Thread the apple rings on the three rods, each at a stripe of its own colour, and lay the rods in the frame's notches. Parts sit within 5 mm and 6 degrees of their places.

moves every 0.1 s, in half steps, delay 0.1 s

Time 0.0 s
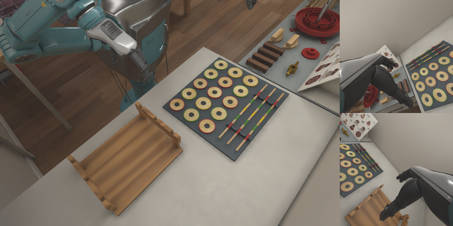C556 R466602353500600500583500444096t515488623i521606624m504606625e385592375 L549602429500600500417500556096t515512623i521394624m504394625e548578509

hold
Lm500502500
Li498500500m500519499
Li496500500m500544485
Li495500500m501555462
Lm502540457
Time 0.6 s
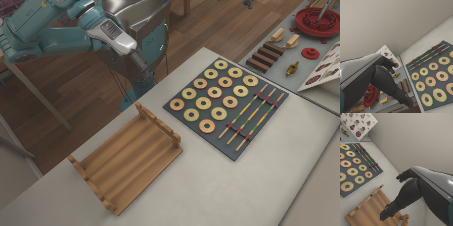C556 R466602353500600500583500444096t515488623i521606624m504606625e385592375 L549602429500600500417500556086t515512623i518395624m504428617e548578509

Li498500500m502517469
Lm501504487
Lm500501493
hold
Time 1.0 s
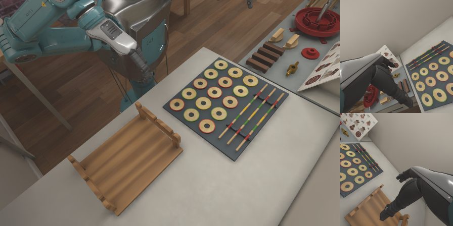C556 R466602353500600500583500444096t515488623i521606624m504606625e385592375 L549602429500600500417500556072t515512623i516395624m506456578e548578509

Rm500498500 Lm500500497
Ri498500500m500481499
Ri496500500m500456485
Ri495500500m501445462
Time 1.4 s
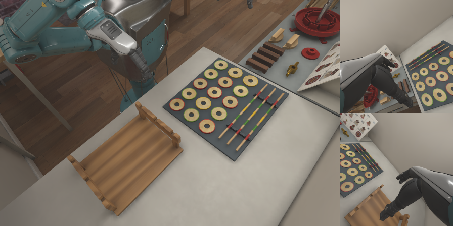C556 R466602353500600500583500444096t515488623i520606624m504593625e385592375 L549602429500600500417500556072t515512623i516394624m506456575e548578509

Rm502460456
Ri498500500
hold
Rm501499494
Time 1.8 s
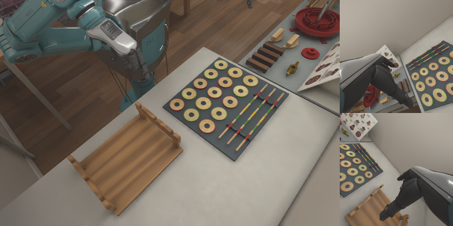C556 R466602353500600500583500444071t515488623i516605624m506544580e385592375 L549602429500600500417500556072t515512623i516394624m506456575e548578509

Rm500500495
B500499495
B500498482
B500496464
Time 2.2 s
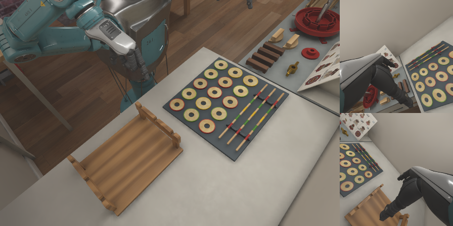C556 R465602353500600500582500443072t515488623i516605624m506544574e385592375 L549602427500600500418500557072t515512623i516394624m506456575e548578508

B499494449
B499492440
B499492437
B500493440
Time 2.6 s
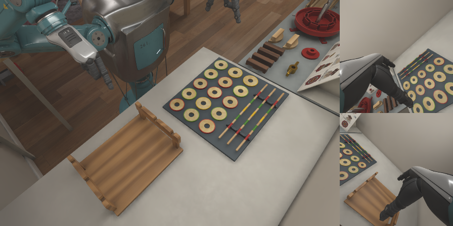C556 R440602348500600500572500431072t515488623i516605624m506544574e367593382 L534602408500600500428500569072t515512623i516394624m506456575e548578491

B500494448
B499495461
B499497478
hold
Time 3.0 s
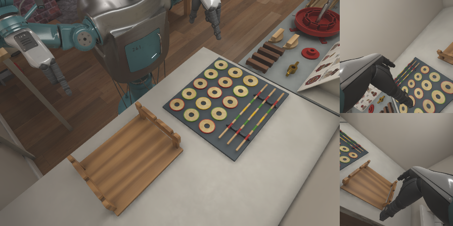C556 R417602347500600500561500421072t515488623i516605624m506544574e348593392 L519602393500600500439500579072t515512623i516394624m506456575e544578471

hold
hold
hold
hold
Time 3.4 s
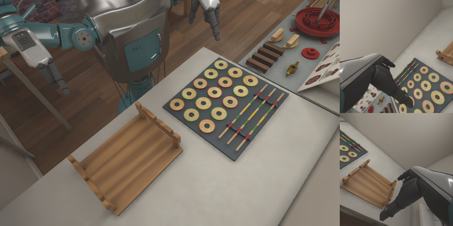C556 R417602347500600500561500421072t515488623i516605624m506544574e347592393 L519602393500600500439500579072t515512623i516394624m506456575e543578470

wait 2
R498502499
R494504493501502496500
R488508484504506491500
R482514476507508488500e488528495
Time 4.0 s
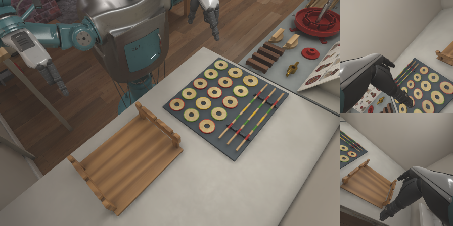C556 R416602347501600500561500421072t515488623i516605624m506544574e346594393 L519602393500600500439500579072t515512623i516394624m506456575e543578470

R476522469509510486500e486536493
R477530462510512481500e485548487
R480540458513512478500e487560480
R485552452517512475500e492568475
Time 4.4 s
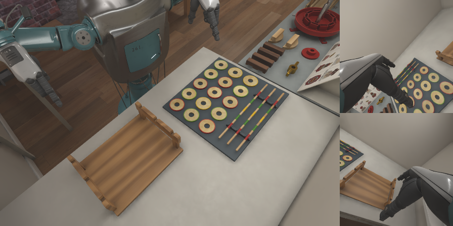C556 R412607341513599506555498416072t515488623i516605624m506544574e344601391 L519602393500600500439500579072t515512623i516394624m506456575e543578470

R496562450519512475500e499574469
R515568449519508477500e511574460
R534574451522504478500e523574451
R556578452522502480500e537576448 Le500500500
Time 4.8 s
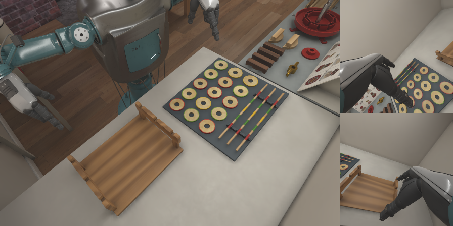C556 R412619331531593518548501412072t515488623i516605624m506544574e344617384 L519602393500600500439500579072t515512623i516394624m506456575e543578470

R581576458521498483500e552570442
R606568471518492488500e568558439
R625562483515490494500e582544437
R642550493510486500500e591530441
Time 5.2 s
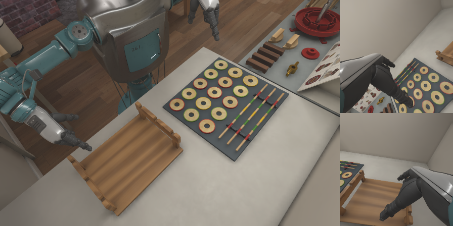C556 R429635323542585533550509414072t515488623i516605624m506544574e355632372 L519602393500600500439500579072t515512623i516394624m506456575e543578470

R652540507505484503500e600510444
R655528521500482508500e605492450
R651516530493482512500e609478458
R645506538487482513500e606466469
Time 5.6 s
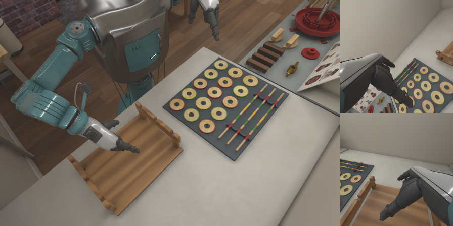C556 R460643324535584542560514421072t515488623i516606624m506544574e376635360 L519602393500600500439500579072t515512623i516394624m506456575e543578469

R631500541481484517500e602456480
R617496542476486518500e596446490
R602492540474488519500e588442498
R586488535471490517500e577444504
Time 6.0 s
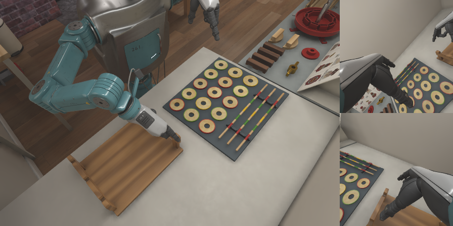C556 R488644332519592534568513428072t515488623i516606624m506544574e399625355 L519602393500600500439500579072t515512623i516394624m506456575e543578470

R572486528471494515500e568444511
R559482523472496513500e555448516
R545482516474496510500e549450517
R536486512478496509500e535462516
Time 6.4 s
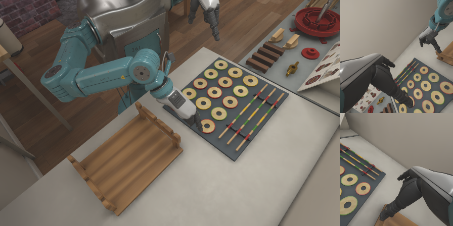C556 R504641338506599515571506429072t515488623i516606624m506544574e414613357 L519602393500600500439500579072t515512623i516394624m506456575e543578469

R527490508481498509500e526472514
R517492504487500505500e517480510
R509494502e510488506
R502498501498500500500
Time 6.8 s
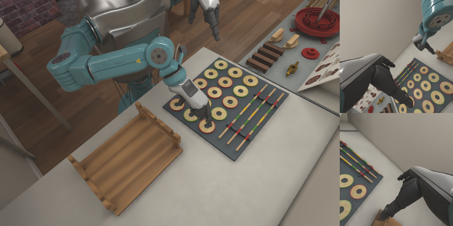C556 R510639339500600501572501430072t515488623i516606624m506544574e421606360 L519602393500600500439500579072t515512623i516394624m506456575e543578470

hold
R500500500
hold
R502502501t500503501i500497501 L504504499t500497501i500503501
R515514505t500509501i500492501 L516518500t500491502i500508502
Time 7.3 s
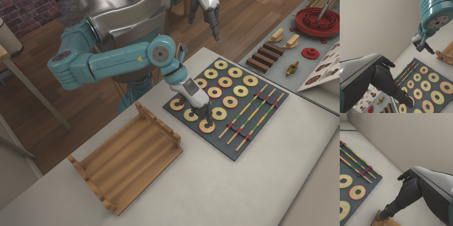C556 R510638339500600500571500430072t515488623i516605624m506544574e421606360 L519602393500600500439500579072t515512623i516395624m506456575e543578470

R533530509t500511501i500489501 L531536501500498500500t500489501i500511501
R552548512t500512500i500488500 L549554501500496500500t500488500i500513500
R563558516t500511500i500487500 L562566500500496500500t500490500i500511500
R572564518t500512500i500487500 L568576502500496500500t500489500i500512500
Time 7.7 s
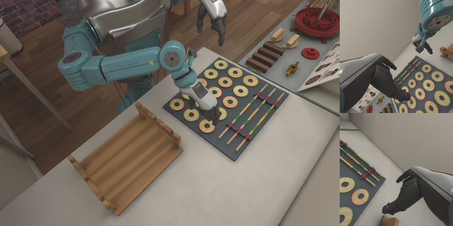C556 R518646341500600500572500430051t515501624i516591625m506544574e427609361 L527611393500600500437500578051t515499624i516409625m506456575e548582471

R574566519t500514500i500487500 L572580501500496500500t500488500i500513500e545544524
R576568519t500513500i500488500 L572580501500496500500t500489500i500512500e539540526
R574568519t500511500i500488500 L572580501500494500500t500490500i500512500
R563570516t500509500i500489500 L572580501500494500500t500491500i500512500
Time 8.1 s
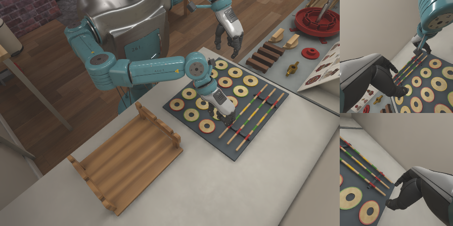C556 R534660346499600500571501430028t515517624i516575625m506544574e442616367 L542627393500600500435500576030t515486625i516424625m506456575e558592476

R548570511t500509500i500490500 L572580501500496500500t500491500i500511500
R526560506t500509500i499496500e525526519 L572580501500496500500t500490500i500505500
R509544504t500503500i499496500 L572582501500496500500t500499499i500502499
R502522500t500504500 L572580501500496500500t501493498i501510498m500500498
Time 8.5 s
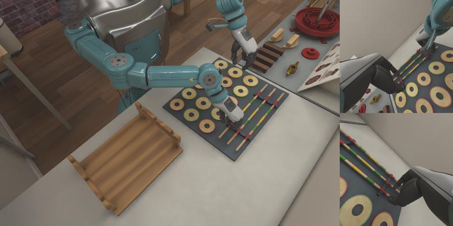C556 R543674348500600500571500430012t515527625i515565625m506543574e452623373 L558645394500600500432500574014t515475625i516435626m506456574e565602481

R500508500t500504499i500495499 L572580501500494500500t500497500i500501500m500501500e516538515
Rt501513496i502487496m500500497 L574580501498494499500i499499501m500500501
Rt500503499i500497499m501500500 L572578501498496499500t499498501m500500501
Rt499498501i499504501m500500501 L570574500500496500500t500493498i501507498m500500499
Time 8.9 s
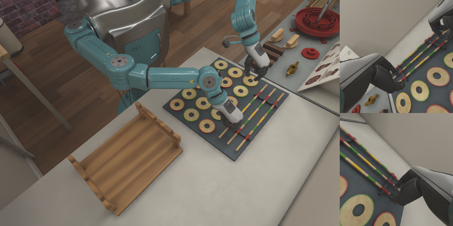C556 R543675348500600500572500430000t516535623i516556623m506544573e452624374 L574662394500600500430500571010t516472624i516437625m506457575e569611484

L564564499t500498500i500499500m500500499
Rt500497501 L552548502i500498500
L540532503i499496501m500500501
L523516501
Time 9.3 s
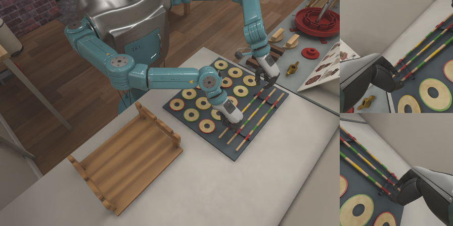C556 R543675348500600500572500430007t515531624i515562625m506544574e452624374 L586674394499600500429499570007t515469624i516438625m506457574e570619485

hold
hold
R500502500 L498502500
R502512500 L500510500
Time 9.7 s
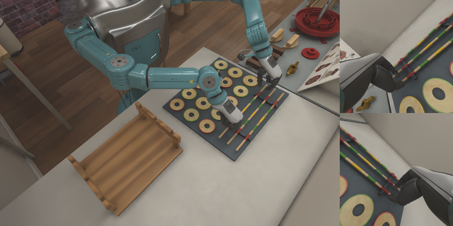C556 R543675348500600500572500430007t515531624i515562625m506544574e452624374 L588676394500600500429500570008t515469625i515437626m506457575e570620485

R502522500 L500520500500498500500
R500526500 L500526498e499504496
R500524500 L500522498
R500516500 L500512500
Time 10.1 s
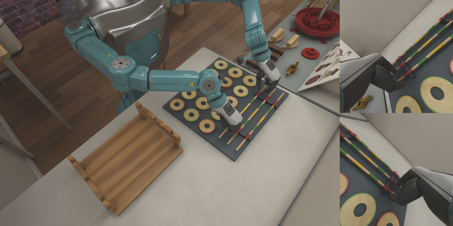C556 R543680348500600500572500430007t515531624i515562625m506544574e453626374 L588680394500600500428500570008t515469625i515437626m506457575e570621484

hold
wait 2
Rt500504500i501496500 Lt500494500i501505500
hold
Rt500504500 Lt500494500i501506500
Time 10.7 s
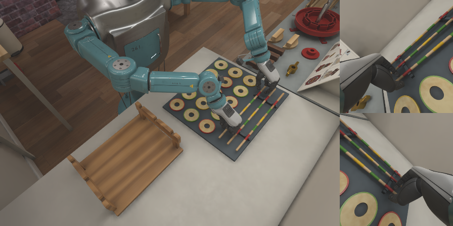C556 R543681348500600500572500430006t515531624i516561625m506544574e453628374 L588681394500600500428500570006t515468625i516438626m506457575e570622484

Rt500504500i500496500 Lt500495500i500505500
Rt500504500 Lt500499500i500505500
Rt500502500i500496500 Lt500499500
Rt499500500i500498500 Lt500495498i501505498m500500499
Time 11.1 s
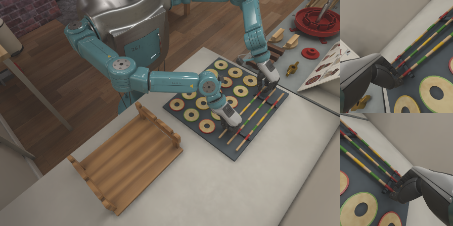C556 R543681348500600500572500430000t515536624i516557625m506544574e453628374 L588681394500600500428500570000t515464625i516443626m506457575e570622484

Rt500504499i500496499m500500499 Lt500493498i501505498m500500497
Rt501506498i501496498m500500497 Lt500491498i501506498
Rt501507498i501495498 Lm500500497
Rm500500497 Lt500493498m500500497
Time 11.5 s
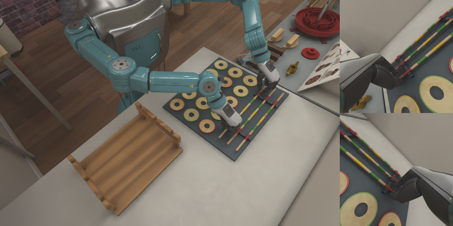C556 R543681348500600500572500430000t515536624i516555625m506544573e453628374 L588681394500600500428500570000t515463625i516444626m506457572e570622484

Rm500500497 Li501507498m500500497
Rm500500497
Rm500500497 Lm500500497
hold
R498490499 L498490499
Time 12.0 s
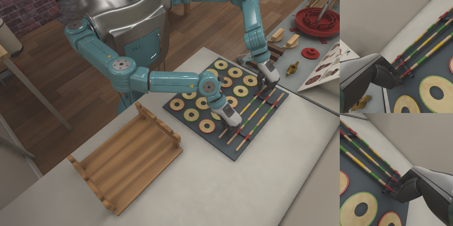C556 R543681348500600500572500430000t515537624i516555625m506544569e453628374 L588681394500600500428500570000t515463625i516444626m506456568e570622484

R495472497 L495472497
R484454493501500498500 L484454493
R466446487 L468446487
R449440477500500500500 L447440478
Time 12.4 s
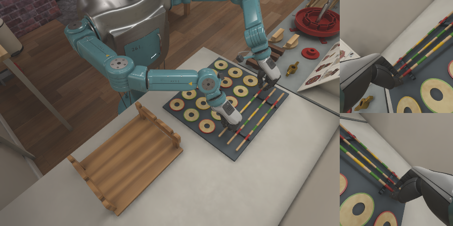C556 R542676347500600500572500430000t516537624i516556625m506544568e451625372 L587676393500600500428500569000t515463625i516444626m506456567e570620484

R433436471e435460462 L433434471500502500500e485462471
R425432469e427458462 L427432468e479458464
R421432469e424462467 L422432467e474458461
R416444468m500500499e423470471 L418444466
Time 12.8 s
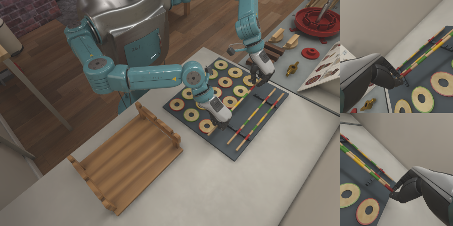C556 R528662342501600500572499430000t516537624i516556625m506544568e437617364 L573662388500600500429500570000t515463625i516444626m506456567e567612478

R408462468 L410464468
R400482468500502502500 L402482468500502500500
R398496469 L398494467
R396500469 L398500469
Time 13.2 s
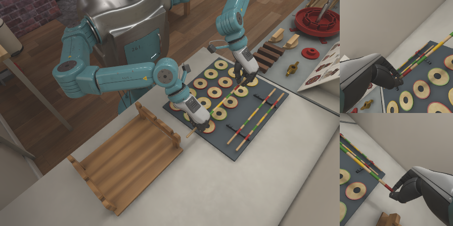C556 R509654335501600500571499430000t516537624i516556625m506544567e418613358 L554653381500600500429500570000t515463625i516444626m506456567e561606468

R396500469 L396502469e454486445
R401504464e409508499 L403504463e444488439
R412512457e423510504 L413512455e442498438
R432518455e440510506 L432518455
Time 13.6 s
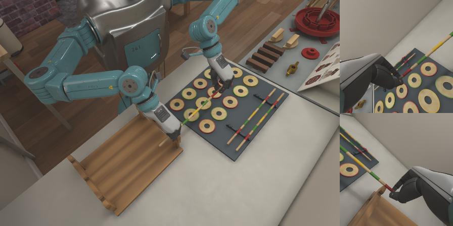C556 R487654328500600500571500429000t516537624i516556625m506544567e398615356 L533654373500600500429500571000t515463625i516444626m506456567e551604456

R451518460e460510505 L452518462
R471512474e478508503 L471512474
R489506488e494508499 L487506489
Re498502500
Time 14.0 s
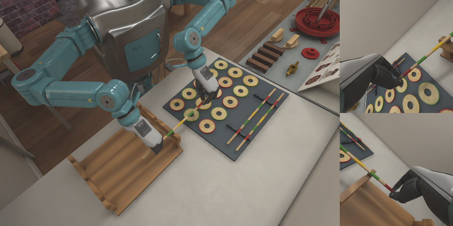C556 R476657320500600500571500430000t516537624i516556625m506544567e389617357 L521657365500600500429500571000t515463625i516444626m506456567e542606446

R502500500
hold
R500508500 L500508500
R501516498 L501516498
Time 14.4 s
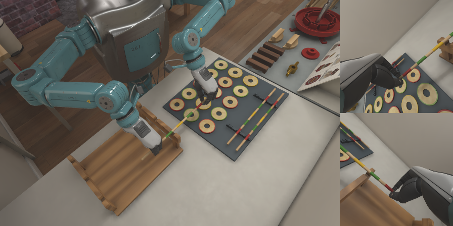C556 R476657320500600500571500430000t516537624i516556625m506544567e388618357 L521657365500600500429500571000t515463625i516444626m506456567e541606446

R500522500500500498500 L500522500
R500524500 L500524500
R500520500 L500518500501500498500
R500510500502500500500 L500510500
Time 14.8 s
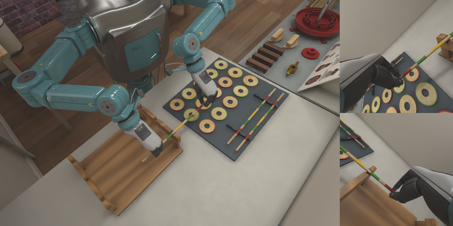C556 R476661319501600500571500429000t516537624i516556625m506544567e388620357 L521661365500600500429500571000t515463625i516444626m506456567e542608446

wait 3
Lt501497499i501504499
Lt501500500i500501500
Lt500501500i500499500
Lt500501500i500498500
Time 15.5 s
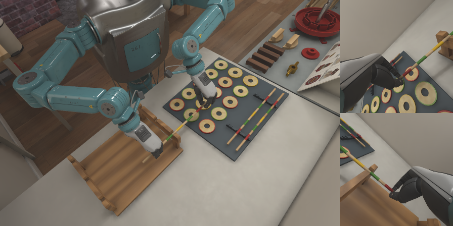C556 R476663319501600501571500429000t516537624i516556625m506544567e388620357 L521662365501600500429500571000t515464625i516444626m506456567e541608445

Lt500502500i500498500
Lt500503500i500497500
Lt500507499i499492499m500500502
Lt500512499i499488499m500500505
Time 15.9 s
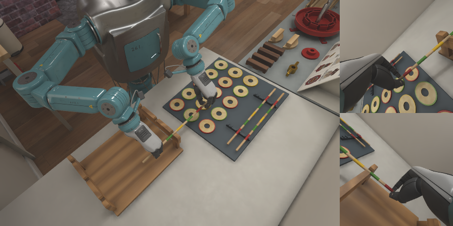C556 R476663319501600501571500429000t516537624i516556625m506544567e388620357 L521662365501600500429500571003t515466625i516441626m506456567e541608445

Lt500515500i499484500m500500505
Lt500517500i500483500m500500505
Lt500518500i500483500m500500502
Lt500518500i500483500m500500502
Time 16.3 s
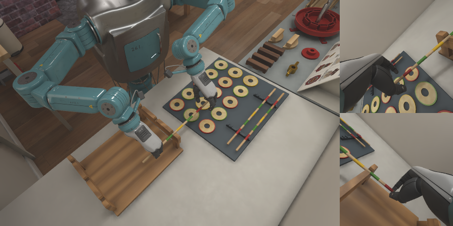C556 R476663319501600501571500429000t516537624i516556625m506544567e388620357 L521662365501600500429500571030t515484625i515422626m506457573e541608445

Li500488500
hold
hold
hold
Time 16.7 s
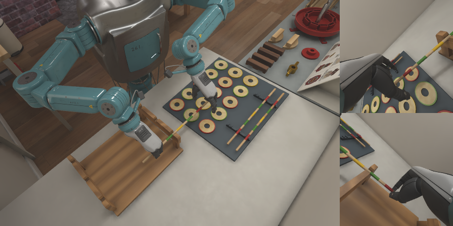C556 R476663319501600501571500429000t516537624i516556625m506544567e388620357 L521662365501600500429500571052t515499625i515408626m506457574e541608445

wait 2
L500488500
L500468500
R492500494 L493458506500496500500
R481500482 L483466514500488500500
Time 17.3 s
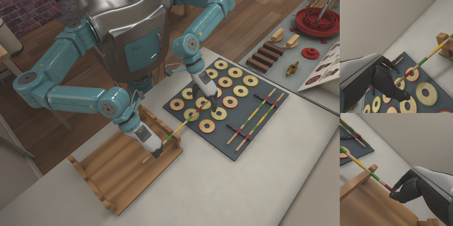C556 R476663319501600501571500429000t516537624i516556625m506544567e388620357 L521659365501600500429500571052t515499625i515408626m506457574e541607446

R465500465 L466478522500478500500
R449502450 L454492530500468500500
R439502442498502500500 L448510533500464500500
R433500436 L450532532500462500500
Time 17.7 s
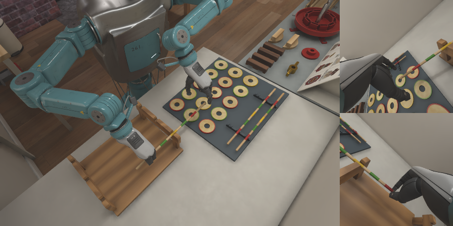C556 R469663313501600501571500429000t516537624i516556625m506544567e384621357 L515654369501600500419500559052t515499625i515407626m506457574e537604444

R435500435 L452550532500462500500e470538470
R439502441e486500503 L454560531500464502500e470542470
R449500450499500502500 L455562529500464502500e467540473
R460496462 L457558529500466500500e463538474
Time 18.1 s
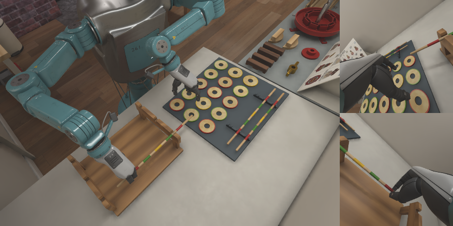C556 R455663299501600501570500429000t516537624i516556625m506544567e379623358 L504664376500600500406500535052t515499625i515407626m506457574e531609438

R476500475 L463556525500474500500e471534480
L472548519500486500500
R500500498 L482530512
L492514508
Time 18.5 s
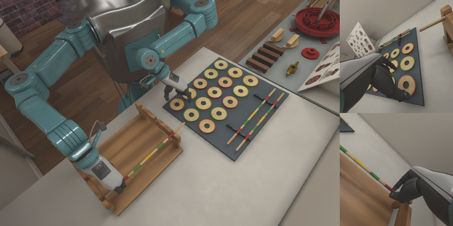C556 R449663293500600500570500429000t516537624i516556625m506544567e379622359 L496675381500600499401500517052t515499625i515407626m506457574e525616434

hold
hold
hold
L500512498e501518498
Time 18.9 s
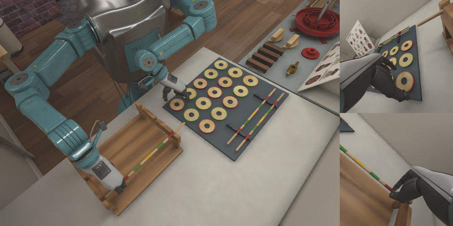C556 R450663294500600500570500429000t516537624i516556625m506544567e379622359 L495677382500600499401500517052t515499625i515407626m506457574e524617434

L501526498e503536497
L502532500e501536496
L500528500
hold
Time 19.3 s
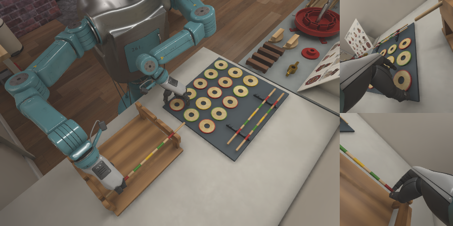C556 R450663294500600500570500429000t516537624i516556625m506544567e379623359 L496682382500600500401500517052t515499625i515407626m506457574e525623433

L500506500
Lt500497500i500502500
Lt500495500i500505500m500500497
hold
L500500500t500495500m500500497
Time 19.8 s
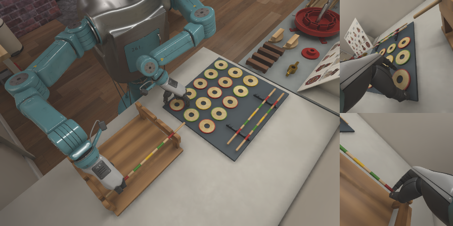C556 R449663294500600500570500429000t516537624i516556625m506544567e379623359 L496683382500600499401500517050t515498624i515408625m506457572e525624433

L500498500t500498500i500502500m500500497
hold
Lt500502500i500499500
Lt500504500i500496500m500500505
hold
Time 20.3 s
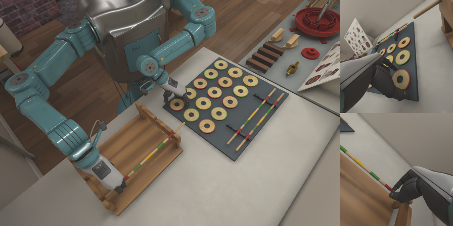C556 R450663294500600500570500429000t516537624i516556625m506544567e379623359 L496683382500600500401500517047t515496624i515411625m506457569e525624433

hold
hold
Lt500499500i500501500
L500498500t500494500i500506500
L501482498498502500500t500488500i500512500
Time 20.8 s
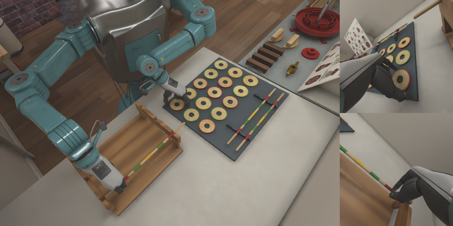C556 R450663294500600500570500429000t516537624i516556625m506544567e379623359 L496683382500600500401500517051t515498624i515408625m506457574e525624433

L503464495493504504500t500489500i500512500
L510456489480510511500t500497500i500503500m500500499
L516456482469516518500t500501500i500501500m499500500
L523458474460520522500i500501500m500500501
